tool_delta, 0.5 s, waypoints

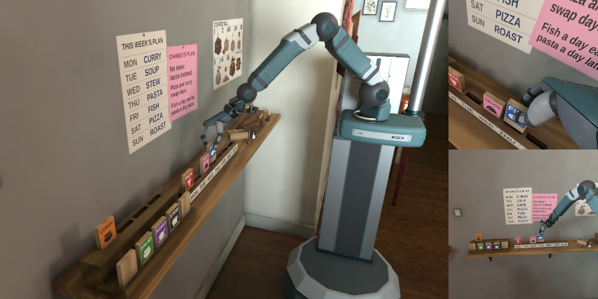R -48 490 1192, -9 93 -35, -96 1 28, 9, tips 15 34 125, 21 59 125, 4 57 125. Base. Camera 607, 0 39 92, 100 0 0

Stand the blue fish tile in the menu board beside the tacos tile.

R500499504499499498491t499506498i500499499m500497499 B500500500
